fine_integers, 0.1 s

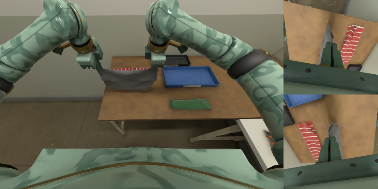R 481 -58 234, 19 -2 -98, -98 -2 -19, 2. L 477 198 234, 19 1 -98, 98 0 19, 2. Base. Head 0 58. Camera 141 0 545, 53 0 -85, 0 -100 0
48125,-5811,23422,-21459,21115,-2293,241,47679,19785,23374,21208,21262,2168,240,0,0,0,17,10120

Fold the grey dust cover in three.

48273,-5803,23168,-21413,21071,-2377,285,47826,19792,23219,21162,21217,2250,203,5,-2,-1,32,10116
